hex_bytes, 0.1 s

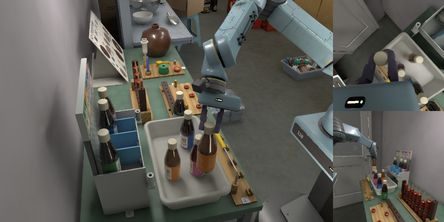R 88 447 516, -23 73 -64, -94 -1 33, 27. Base. Camera 726, -1 61 79, 100 2 0

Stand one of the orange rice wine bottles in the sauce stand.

87C81F77976980789ABBB800800800
